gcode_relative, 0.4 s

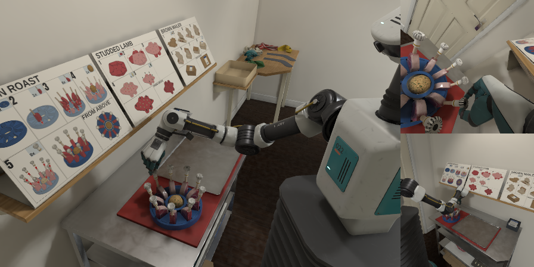R 544 -392 170, 19 -6 -98, 50 86 5, 13, tips 16 26 124, 16 63 126, 7 45 62, -10 42 56, -22 42 51. Base. Camera 468 443 884, -11 -83 -54, -99 11 3

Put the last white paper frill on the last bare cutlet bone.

G91 G1 X-1.4 Y0.5 Z-7.0 A0.0 B0.0 C0.0 S0.0
